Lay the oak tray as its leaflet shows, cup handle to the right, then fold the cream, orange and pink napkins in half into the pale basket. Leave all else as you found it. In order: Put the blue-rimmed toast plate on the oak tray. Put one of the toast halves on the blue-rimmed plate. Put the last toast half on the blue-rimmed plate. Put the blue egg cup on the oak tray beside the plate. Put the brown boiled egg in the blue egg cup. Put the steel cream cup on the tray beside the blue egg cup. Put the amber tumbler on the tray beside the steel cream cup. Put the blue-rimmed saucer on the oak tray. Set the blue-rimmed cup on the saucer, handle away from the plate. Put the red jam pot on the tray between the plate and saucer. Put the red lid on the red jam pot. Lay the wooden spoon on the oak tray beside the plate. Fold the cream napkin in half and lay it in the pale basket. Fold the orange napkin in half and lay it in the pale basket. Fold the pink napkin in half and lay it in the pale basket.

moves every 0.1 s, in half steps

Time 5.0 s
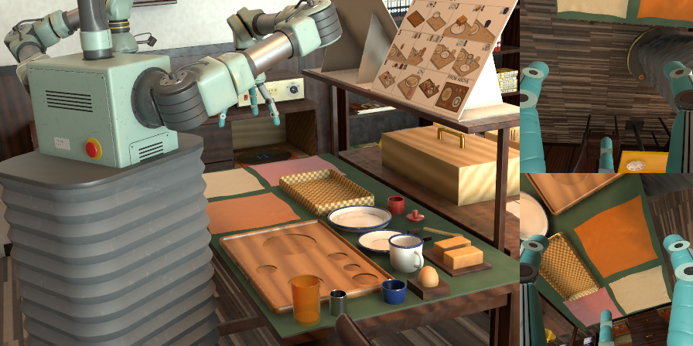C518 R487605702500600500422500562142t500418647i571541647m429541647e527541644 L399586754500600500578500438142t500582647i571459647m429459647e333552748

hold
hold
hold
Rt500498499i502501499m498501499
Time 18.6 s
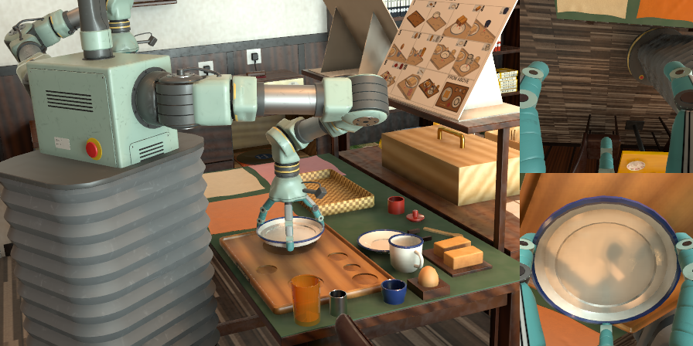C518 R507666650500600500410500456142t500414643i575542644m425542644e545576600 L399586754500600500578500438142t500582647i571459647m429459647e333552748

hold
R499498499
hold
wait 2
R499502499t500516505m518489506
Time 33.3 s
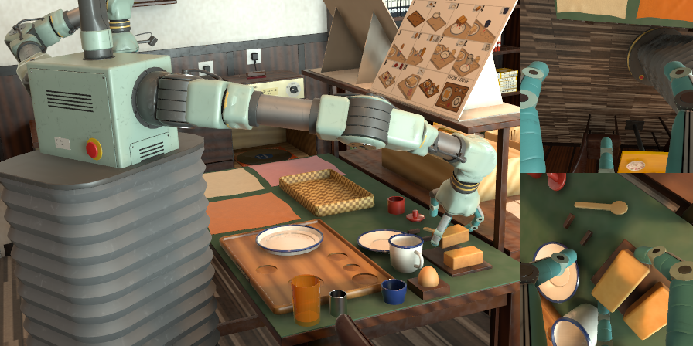C518 R596660628491586550540549423082t500451646i543521647m455522647e541581573 L399586754500600500578500438142t500582647i571459647m429459647e333552748

R487470507507500487500
R482464513507500484500
R473462521507500482500
R462462533506500483500
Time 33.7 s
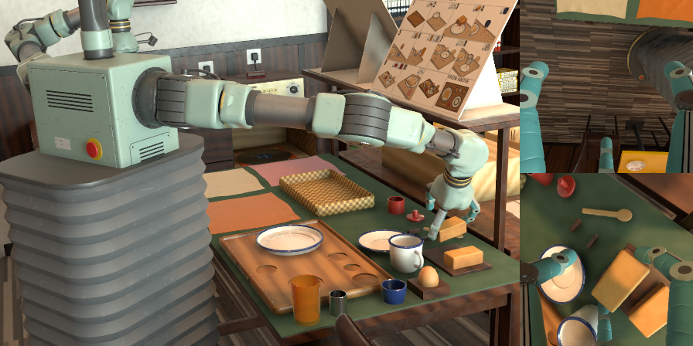C518 R594655629497585553544549424082t500451646i543521647m455522647e539577565 L399586754500600500578500438142t500582647i571459647m429459647e333552748

R449468540507502484500
R438472546507502487500
R428480541504502493500
R421484537501502499500
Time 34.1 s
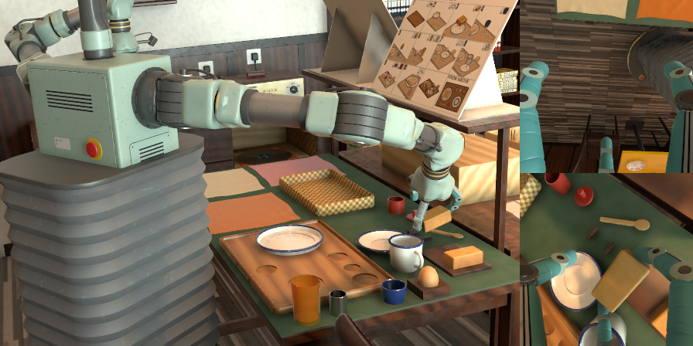C518 R586651636504583556546548425082t500451646i543521647m455522647e536575558 L399586754500600500578500438142t500582647i571459647m429459647e333552748

R415490529499504504500
R412492523497504509500
R412494520499504510500
R412494520499504510500
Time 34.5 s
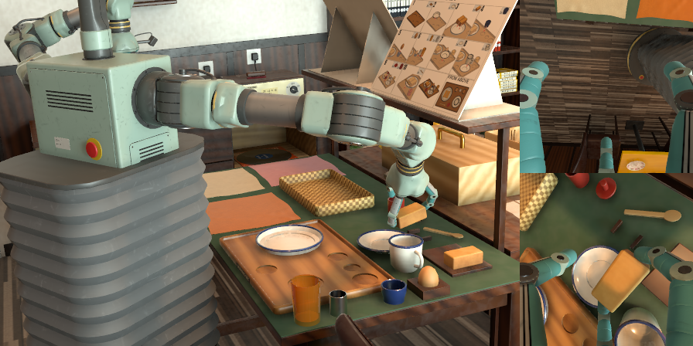C518 R572650640503584555543548424082t500451646i543521647m455522647e534574554 L399586754500600500578500438142t500582647i571459647m429459647e333552748

R412496520497504509500
R411496519496504510500
R412496518496504510500
R412496518496502510500
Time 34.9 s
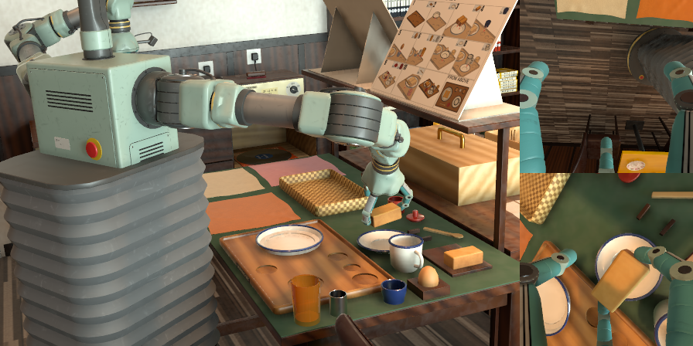C518 R559650643500585553539549422082t500451646i543521647m455522647e533574552 L399586754500600500578500438142t500582647i571459647m429459647e333552748

R412496518497502509500
R412498518497502509500
R411500516497504509500
R411504513497502509500
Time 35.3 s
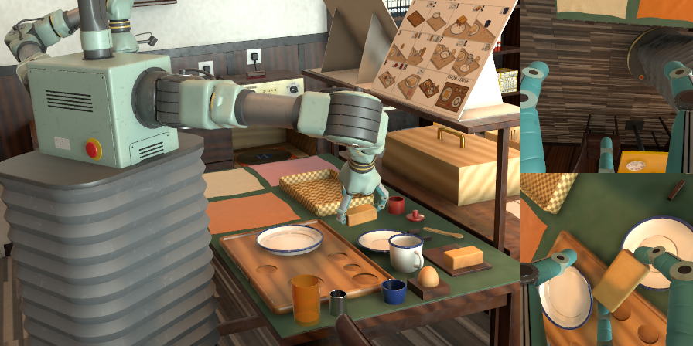C518 R545650646497586551535549420082t500451646i543521647m455522647e533574551 L399586754500600500578500438142t500582647i571459647m429459647e333552748

R411506510499502507500
R411510508500500506500
R411512505500500506500
R412512503500498506500e510504513
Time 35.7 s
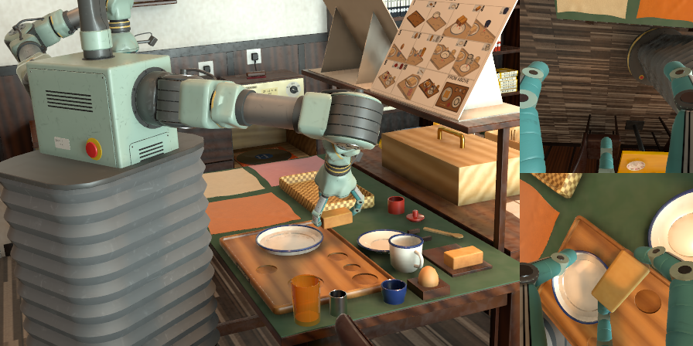C518 R531652647494586551533550420082t500451646i543521647m455522647e533575552 L399586754500600500578500438142t500582647i571459647m429459647e333552748

R414514502500498506500e511502517
R418512503
R425512502501500504500
R432510500501500504500
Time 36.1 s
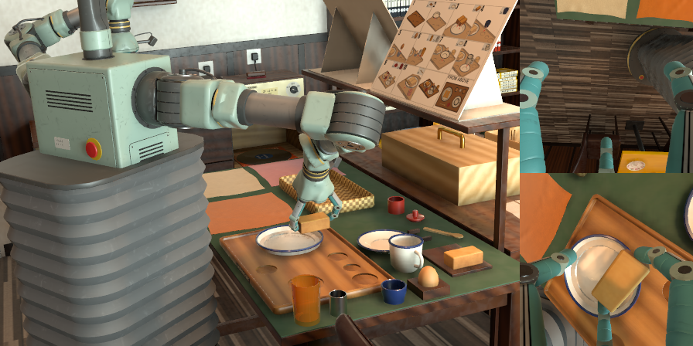C518 R517654648492586551532551420082t500451646i543521647m455522647e535575555 L399586754500600500578500438142t500582647i571459647m429459647e333552748

R442510499
R450508499500498503500
R460506500
R470502502
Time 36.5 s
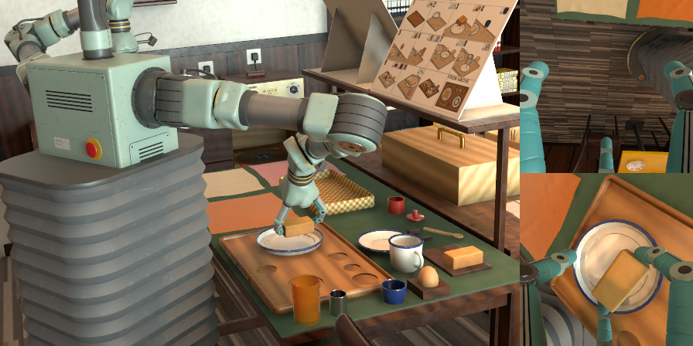C518 R509656648490585551532551420082t500451646i543521647m455522647e536577557 L399586754500600500578500438142t500582647i571459647m429459647e333552748

R480500500
hold
hold
hold
